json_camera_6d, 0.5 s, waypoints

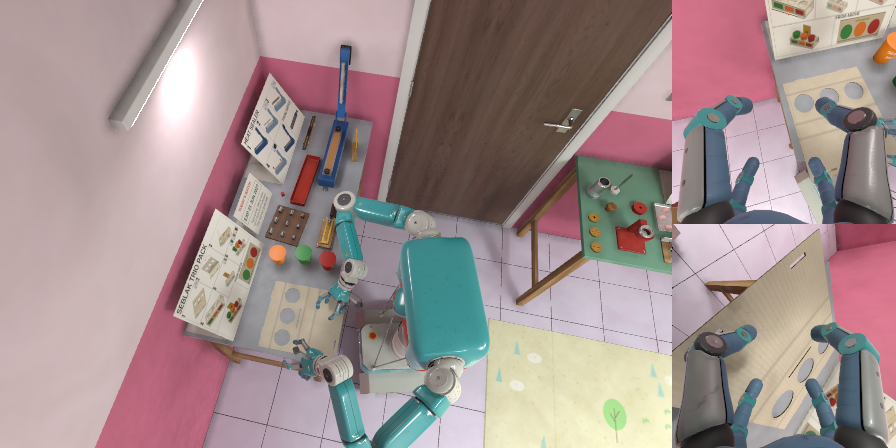R -28 332 1595, -47 78 40, -86 -32 -39, 76, tips 0 -45 123, 44 0 123, 0 44 123, -44 0 123. L -122 436 1338, -59 9 80, -17 -99 -1, 86, tips 0 50 124, 50 0 123, 0 -50 123, -50 0 123. Base. Camera 1625, 1 -46 -89
{"right": {"position": [-0.028, 0.332, 1.595], "rotation": [0.176, 0.534, -0.827, -0.863, -0.320, -0.390], "gripper": 0.076, "thumb": [0.000, -0.045, 0.123], "index": [0.044, 0.000, 0.123], "middle": [0.000, 0.044, 0.123], "ring": [-0.044, 0.000, 0.123]}, "left": {"position": [-0.122, 0.436, 1.338], "rotation": [-0.788, 0.144, -0.598, -0.171, -0.985, -0.012], "gripper": 0.086, "thumb": [0.000, 0.050, 0.124], "index": [0.050, 0.000, 0.123], "middle": [0.000, -0.050, 0.123], "ring": [-0.050, 0.000, 0.123]}, "base": [0.000, 0.000, 0.000]}

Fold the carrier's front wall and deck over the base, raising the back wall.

{"right": {"position": [-0.026, 0.342, 1.618], "rotation": [0.180, 0.537, -0.824, -0.863, -0.316, -0.394], "gripper": 0.076, "thumb": [0.000, -0.045, 0.123], "index": [0.044, 0.000, 0.123], "middle": [0.000, 0.045, 0.124], "ring": [-0.045, 0.000, 0.123]}, "left": {"position": [-0.141, 0.398, 1.358], "rotation": [-0.804, 0.212, -0.556, -0.271, -0.962, 0.025], "gripper": 0.087, "thumb": [0.000, 0.050, 0.124], "index": [0.050, 0.000, 0.123], "middle": [0.000, -0.050, 0.123], "ring": [-0.050, 0.000, 0.123]}, "base": [0.000, 0.000, 0.000]}
